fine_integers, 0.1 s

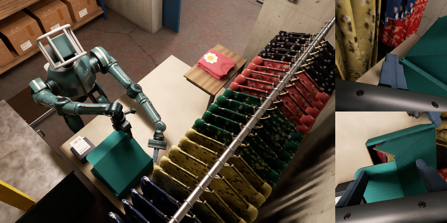R 593 4 274, 15 2 -99, 98 12 15, 84. L 772 65 102, 59 -74 -31, -78 -63 0, 0. Base. Camera 1206 -268 1501, -39 37 -84, 66 75 3
59299,418,27397,20153,22782,1785,8403,77218,6505,10210,19824,-9534,14398,0,0,0,0

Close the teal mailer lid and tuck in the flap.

59239,301,26800,20108,22731,1866,8403,76955,6427,10190,19779,-9467,14407,0,-7,22,1
